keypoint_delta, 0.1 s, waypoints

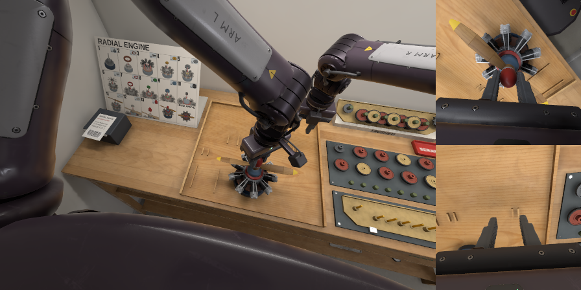R 290 528 397, 0 100 0, 98 0 -22, 37. L 113 480 247, 0 100 0, -89 0 -46, 26. Base. Head 13 58. Camera 648, 0 85 53, 100 0 0

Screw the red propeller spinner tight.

R499500501502500499501500498 L500500500510500520493499480 B500500500 E497499
